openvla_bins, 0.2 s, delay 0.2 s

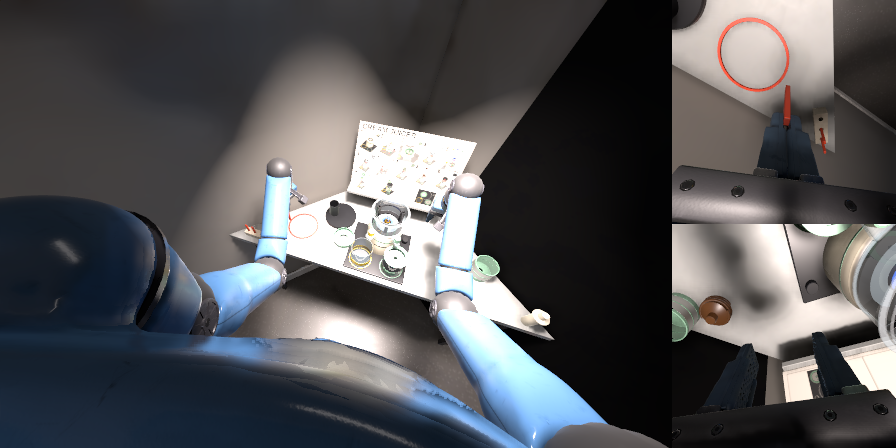R 363 -9 795, 9 39 92, -90 -37 24, 57. L -201 -64 887, -12 46 88, -65 63 -42, 5. Base. Camera 1715, 0 -55 -83

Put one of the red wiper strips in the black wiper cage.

158 147 137 128 130 133 155 164 121 113 132 142 148 0 128 128 128
